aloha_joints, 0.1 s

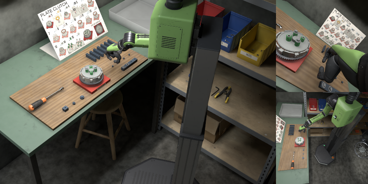R joints -19 26 109 -59 42, 384 -327 948, 1 -2 -100, 89 -45 1, 8, tips 18 31 106, 18 64 108, 7 44 74, -10 40 66. Torso joints 931. Base. Camera -66 1304 2317, 13 -71 -69, -98 -21 4
[-0.323, 0.455, 1.905, -1.033, 0.729, 0.08, 0.018, 0.031, 0.106, 0.018, 0.064, 0.108, 0.007, 0.044, 0.074, -0.010, 0.040, 0.066, 0.931, 0.000, 0.000, 0.000]

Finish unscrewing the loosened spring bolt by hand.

[-0.218, 0.345, 1.923, -1.121, 0.561, 0.08, 0.018, 0.031, 0.106, 0.017, 0.064, 0.108, 0.007, 0.044, 0.074, -0.010, 0.040, 0.066, 0.931, 0.000, 0.000, 0.000]
